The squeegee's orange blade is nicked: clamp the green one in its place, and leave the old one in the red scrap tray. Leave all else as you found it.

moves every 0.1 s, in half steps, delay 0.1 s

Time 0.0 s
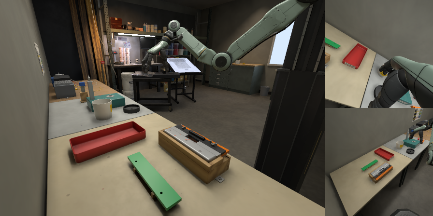C520 R492523482500600500408500460115t519487648i527625649m505626650r484626645e583511465

hold
Rm500498500
Ri497500500m500477498r500488501
Ri495500500m501448482r500451492
Ri493500499m502436455r502430465
Rm502453450r503440438
Rm502480464r504472445
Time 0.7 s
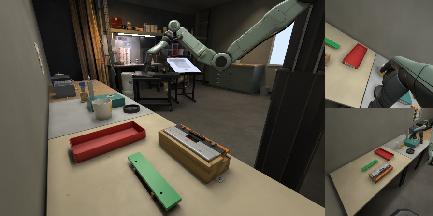C520 R492523482500600500408500460082t519487647i520621650m507555602r487549598e583511465

Rm501495486
Rm500498492r500500491
Rm500500494
B495500500
B483500500
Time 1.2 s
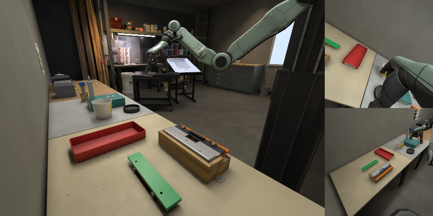C520 R492523482500600500408500460081t520487647i520621650m508553590r487548580e583511465

B470500500
B463500500
B465500500
B474500499
hold
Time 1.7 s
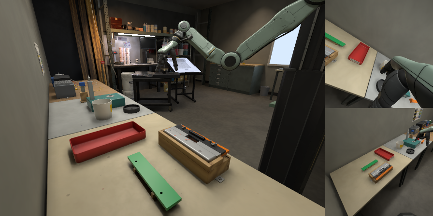C520 R510522490499600500408499460081t520487647i520621650m508553589r487548580e599511472

hold
hold
hold
hold
hold
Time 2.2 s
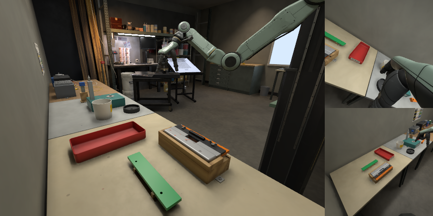C520 R509523489500600500408500460081t520487647i520621650m508553589r487548580e599511472

hold
hold
R501504487t500502500i500499500
R507504473500498500500t500505501i500495500
R515508448499496502500t500508501i500493500
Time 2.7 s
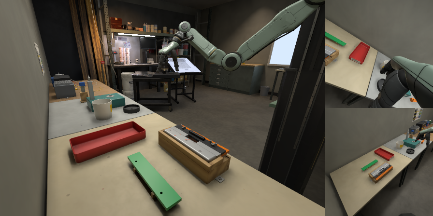C520 R509524487500600500409500459076t520489648i520615651m508553589r487548580e599512470

R516514423499496502500t500510501i500494499
R518518406499494502500t500511500
R518518400499494502500t500511500i500495499
R521520401499494502500t500510500i500493500
R523520403498494501500t500510500i500491500
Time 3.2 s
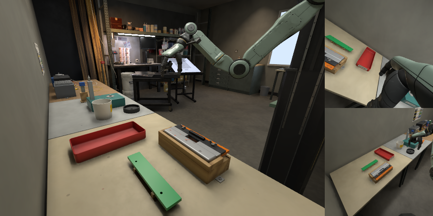C520 R514528462497600499411497455055t520506649i520606650m508553589r487548580e606522458

R523518401496494501500t500511500i500490500
R520518399497494503500t500511500i500490500
R520520399497494503500t500503500i500501500
R520520399497492503500t500509499i500490499m500500499r500500498
R522520399499492502500t500499500i500498500m500499500r500500499
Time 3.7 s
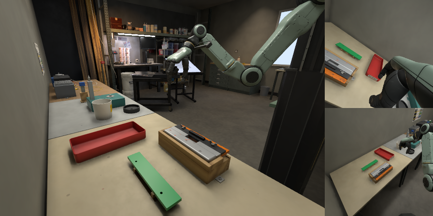C520 R520534434495600497414494450038t520518649i520596650m508553589r487548580e615529445

R523520401499494502500t500502500i500495500
R521520401497494503500t500505500i500495500
R521524401497494503500t501520497i502480496m500500497r500501498
R521528403497494503500t500501500i499500500m500501500r500500501
R520534406497494503500
